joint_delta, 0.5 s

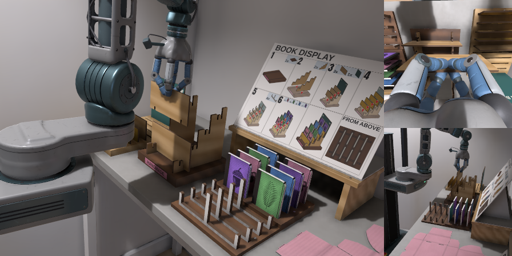R joints -4 -25 -5 117 -7 72 -18, 453 160 233, -9 0 -100, 59 80 -5, 6, tips 0 -12 155, 12 0 156, 0 13 156, -13 0 156. Torso joints 592. Base. Camera 2 -690 492, 50 79 -36, 86 -51 8

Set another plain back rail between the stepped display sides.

R560490517550554420401494t500519487i468500476m500467476r532500476 B500500500
